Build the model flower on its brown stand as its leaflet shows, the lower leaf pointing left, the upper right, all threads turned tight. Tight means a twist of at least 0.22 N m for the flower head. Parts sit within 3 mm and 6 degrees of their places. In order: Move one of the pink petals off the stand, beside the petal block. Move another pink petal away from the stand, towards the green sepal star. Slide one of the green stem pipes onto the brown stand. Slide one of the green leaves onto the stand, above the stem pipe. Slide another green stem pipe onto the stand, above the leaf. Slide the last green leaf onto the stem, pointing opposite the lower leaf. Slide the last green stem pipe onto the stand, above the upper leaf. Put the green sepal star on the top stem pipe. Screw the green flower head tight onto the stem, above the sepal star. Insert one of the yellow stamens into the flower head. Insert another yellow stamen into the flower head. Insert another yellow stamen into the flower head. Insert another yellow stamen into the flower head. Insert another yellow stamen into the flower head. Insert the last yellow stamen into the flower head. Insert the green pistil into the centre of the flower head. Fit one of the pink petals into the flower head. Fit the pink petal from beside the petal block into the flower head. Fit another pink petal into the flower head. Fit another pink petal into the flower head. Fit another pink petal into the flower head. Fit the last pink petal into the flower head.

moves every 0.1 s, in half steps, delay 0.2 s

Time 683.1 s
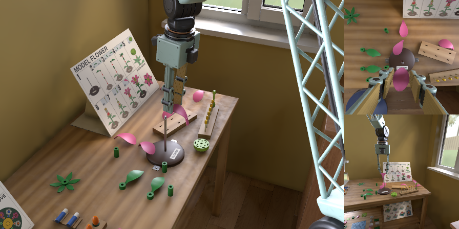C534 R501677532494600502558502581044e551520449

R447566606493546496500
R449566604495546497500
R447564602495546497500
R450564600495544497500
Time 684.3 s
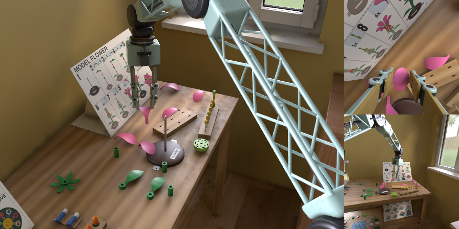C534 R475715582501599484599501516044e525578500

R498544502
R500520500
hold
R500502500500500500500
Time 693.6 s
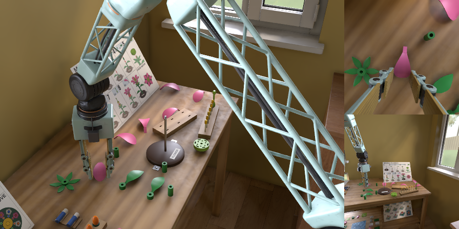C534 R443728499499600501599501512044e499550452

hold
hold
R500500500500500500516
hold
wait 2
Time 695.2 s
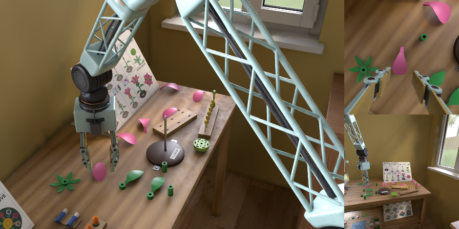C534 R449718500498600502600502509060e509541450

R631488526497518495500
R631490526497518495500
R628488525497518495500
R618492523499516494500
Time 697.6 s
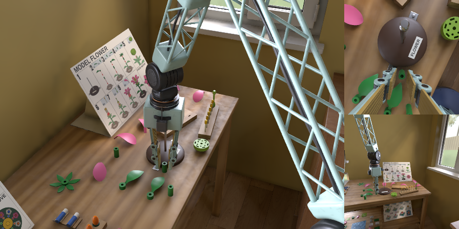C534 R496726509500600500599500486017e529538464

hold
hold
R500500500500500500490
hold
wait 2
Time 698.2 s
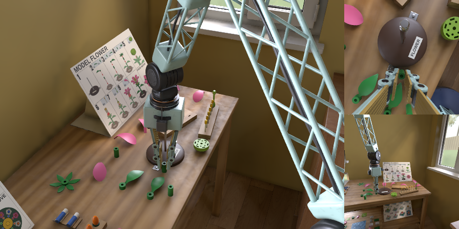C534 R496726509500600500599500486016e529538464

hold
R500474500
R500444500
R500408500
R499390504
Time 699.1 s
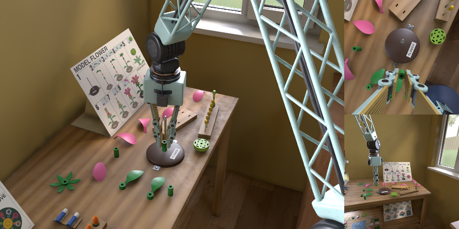C534 R497697512499600501599501486016e541523448

R504410584
R503432586
R501484565
R502528533
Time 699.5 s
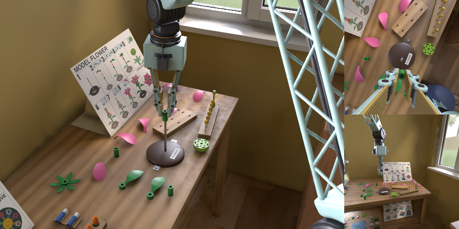C534 R497677527500600499599500485016e547521448

R500538512
hold
R500500500502502500500
hold
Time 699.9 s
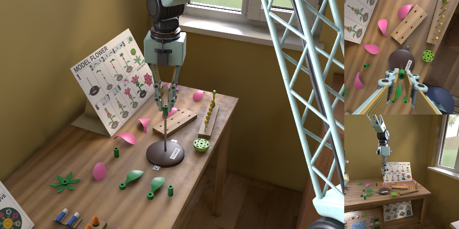C534 R497682531500600500599500485016e545524452

hold
hold
R500504500
R500508500
R500510500
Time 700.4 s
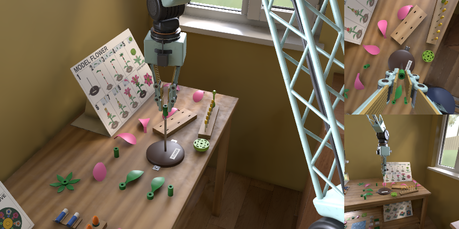C534 R497682531500600500599500485016e545524452

R500510500
R500510500
R500510500
R500510500
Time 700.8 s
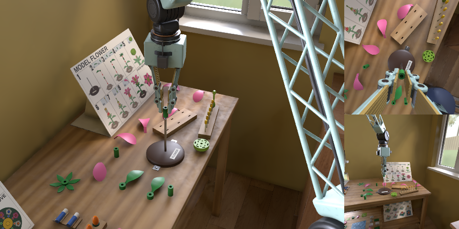C534 R497684531500600500599500485016e544525453

R500510500
R500510500
R500510500
hold
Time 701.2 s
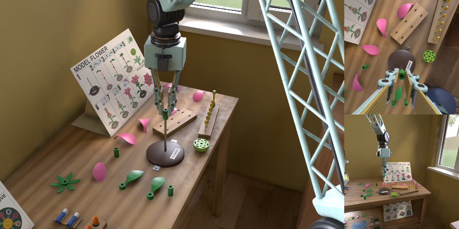C534 R497686531500600500599500485016e544526454

hold
hold
hold
R500528500
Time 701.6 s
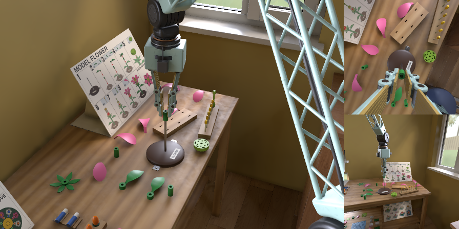C534 R497687531500600500599500485016e544526454

R500558500
R500584500
R500590498
R500596500
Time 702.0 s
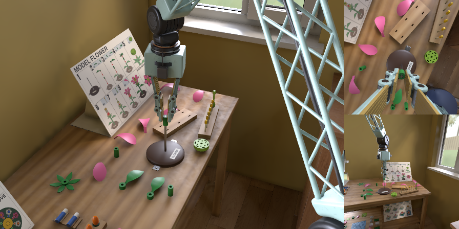C534 R497696531501600499599499485016e541530459

R500596500
R500584498
R500566498
R500540500
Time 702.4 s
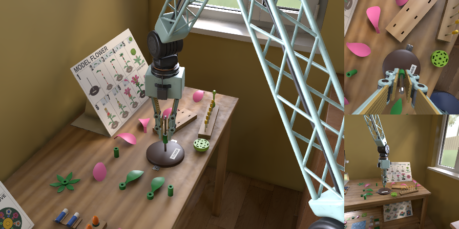C534 R497716531501600499599499485016e535539469

R500522500
hold
hold
hold
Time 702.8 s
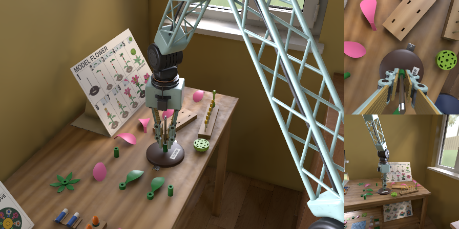C534 R497721531500600500599500485016e533542471

hold
R500500500500500500523
hold
hold
hold
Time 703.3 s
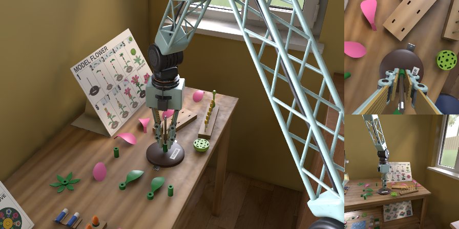C534 R497721531500600500599500485018e533542471

hold
hold
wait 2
R498474498
R498448489
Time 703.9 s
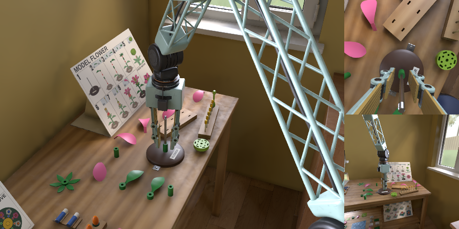C534 R497721531500600500599500485039e533542471

R490438455500506500500
R482456417500512500500
R473484387500516500500
R474508375498518500500
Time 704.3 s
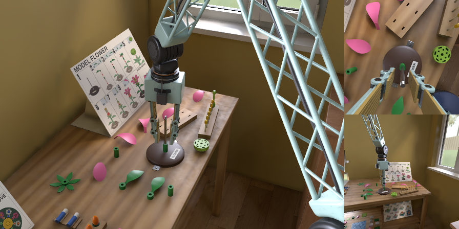C534 R495711523500600501598501480039e535534462

R472526372496518499500
R473528370496518499500
R472526374496518499500
R474526383496516501500
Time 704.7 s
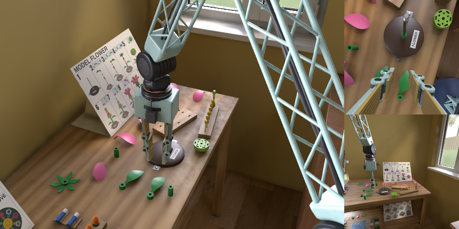C534 R489715497500600502595500468039e529529449

R482536415496512501500
R491544453496506501500
R497534485
R499514496
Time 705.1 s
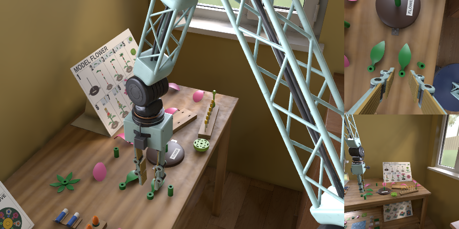C534 R486722479500600502592500460039e521530443

hold
hold
hold
hold
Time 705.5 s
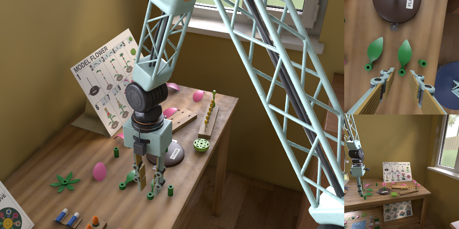C534 R485723478500600500592500460039e520531445

R500514500
R500526500500502500500
R500534500
R500528500
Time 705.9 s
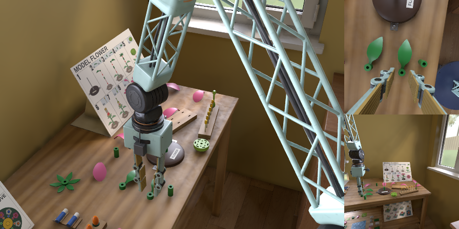C534 R485726478500600500591500459039e519533446

R500522500
R500514500
hold
hold
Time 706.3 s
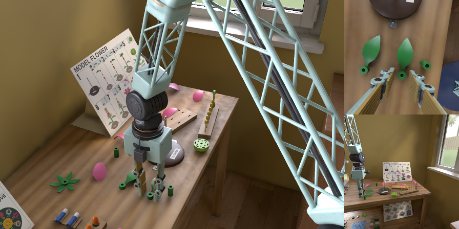C534 R485731478500600500591500459039e516536449

R500500500500500500475
R500500500
hold
hold
hold
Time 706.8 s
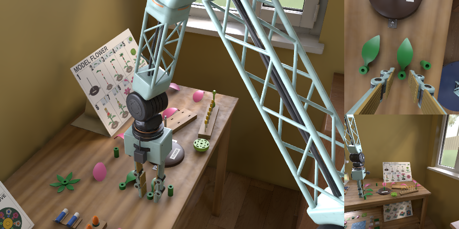C534 R486731478500600500591500459028e516536449

hold
hold
R500500500500500500490
hold
hold
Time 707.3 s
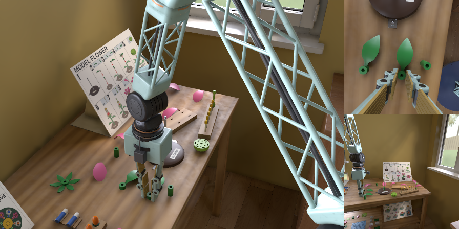C534 R486731478500600500591500459021e516536449

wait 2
R501472504500492500500
R502448513500480500500
R507438526500456500500
R509452538498434500500
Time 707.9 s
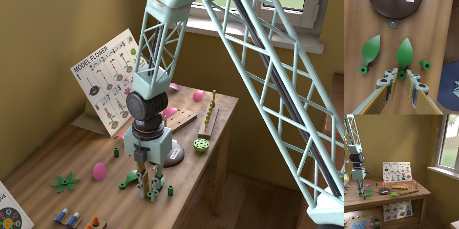C534 R486727479500600500593500463020e519533447

R511456545498424498500
R509458547500422498500
R509460547502422500500
R511460547502422500500
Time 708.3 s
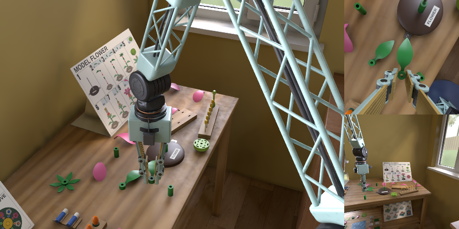C534 R487717486500600499600500508020e527528446

R510460545502422500500
R510458545502422498500
R510460545502422498500
R511460545500422498500
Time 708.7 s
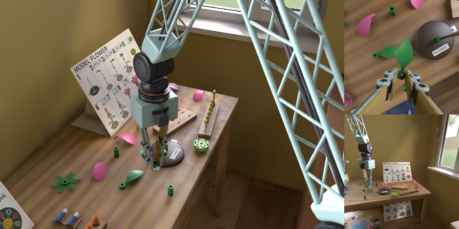C534 R489708496499600499580501560020e533525446

R511460547500422498500
R509460547500422498500
R509460547502422500500
R510460545502422500500
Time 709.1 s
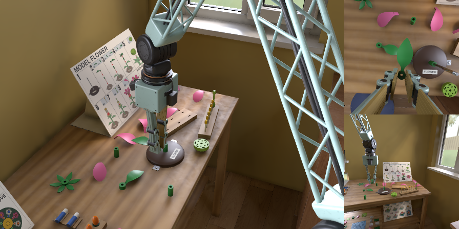C534 R491700505500600499535501594020e538524447

R510458543502424500500
R509460547502424498500
R509462547502422498500
R510460545500422500500
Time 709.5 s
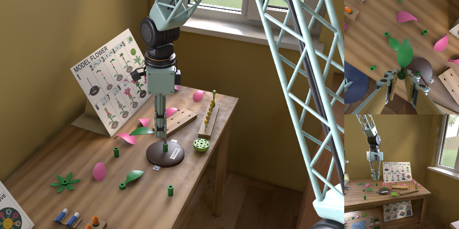C534 R493691514500600500480500598020e542523447

R511458545500422500500
R511464545500422500500
R510474545502422500500
R508494540502432498500
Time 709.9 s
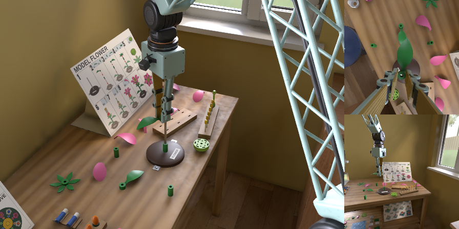C534 R496683524500600499431500572020e545522449

R505526527502454498500
R501544515502476500500
R501532504502492500500
hold
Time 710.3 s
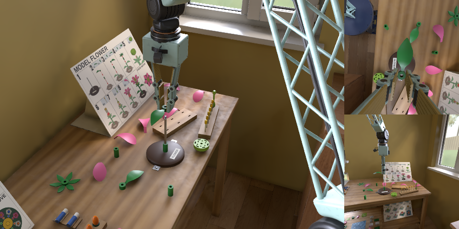C534 R497684531500600499407501538020e544525454

R500498498
hold
R500502500
R500504500
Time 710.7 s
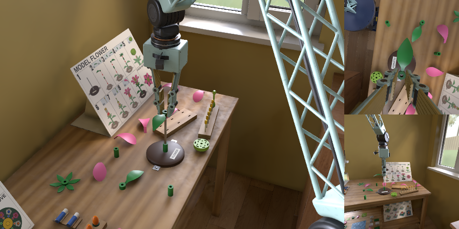C534 R497686531500600500407500536020e544525454

R500508502
R500510500
R500510500
R500510500
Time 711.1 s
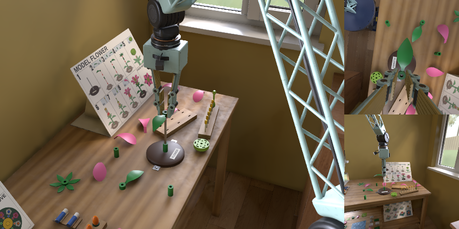C534 R497687531500600500407500536020e543526455

R500510500
R500510500
R500510500
R500510500
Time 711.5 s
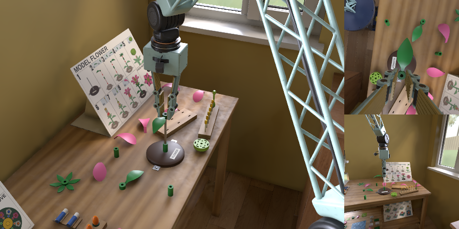C534 R497690531500600500407500536020e543527456

R500510500
hold
hold
hold
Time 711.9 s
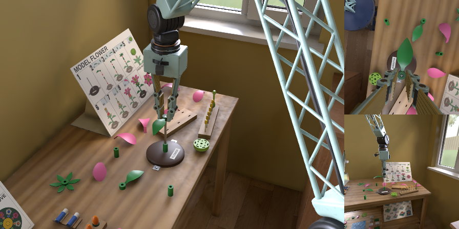C534 R497691531500600500407500536020e542528457

hold
R500528500
R500560500
R500588500
R500592500
